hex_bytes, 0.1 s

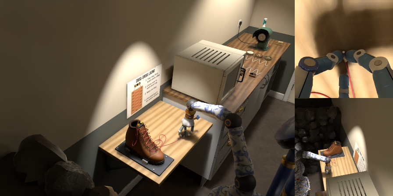R 329 1211 1419, -5 100 0, 5 0 -100, 25, tips 0 -10 147, 9 6 147, -36 21 147. Base. Camera 2038, 3 54 84, 100 -5 0

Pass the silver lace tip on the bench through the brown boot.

8297EC8197F07FF806D87800800800800800800800800800800800800
